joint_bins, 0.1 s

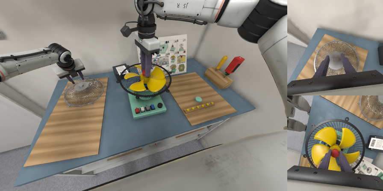R joints 110 25 -103 76 -71 90 -52, 533 -139 237, 0 0 -100, 98 19 0, 31. L joints 95 20 -114 50 80 -60 -115, 732 270 118, 45 23 -86, 45 -89 0, 48. Torso joints 388. Base. Head -15 50. Camera 144 -21 533, 62 -17 -76, -27 -96 0

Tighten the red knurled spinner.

130 128 125 128 130 126 173 39 128 128 128 128 128 128 128 96 128 128 128 128 128 128
